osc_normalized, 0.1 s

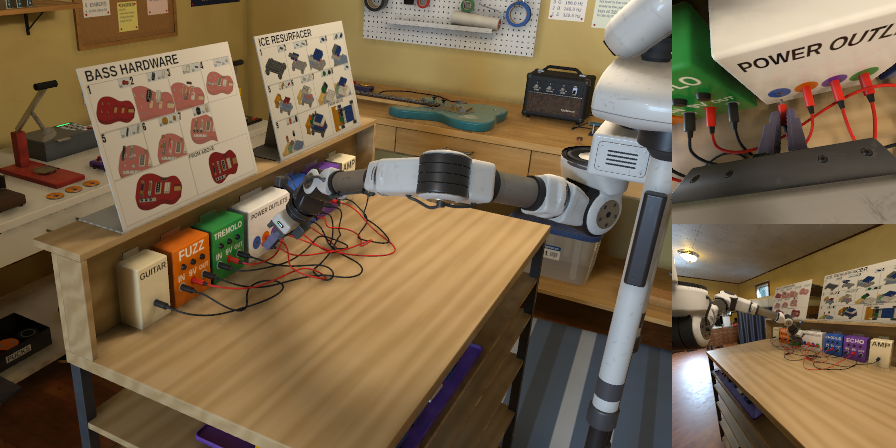R 913 153 905, 62 -1 -79, 0 -100 1, 10. Base. Camera 59 1397 1600, 44 -81 -39, -87 -49 3

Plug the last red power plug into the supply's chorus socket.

[0.015, -0.002, 0.002, 0.000, 0.000, 0.000, 1.00, 0.000, 0.000, 0.000]
